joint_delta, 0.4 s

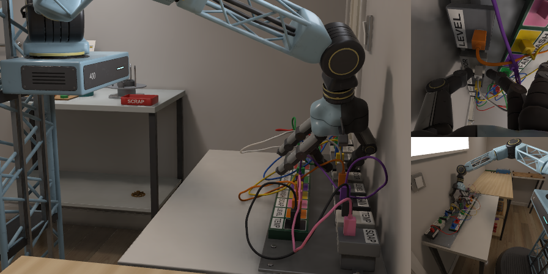R joints 61 76 67 92 131 -54 13, 763 -141 86, 9 45 -89, -100 4 -8, 28, tips 0 -27 176, 30 123 158, 0 25 178, -30 124 157. Torso joints 597. Base. Camera 673 -1274 394, -17 96 -22, 98 18 0

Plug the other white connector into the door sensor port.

R514478524492522463490506t500494500i500502499m500500501r500501499 B500500500
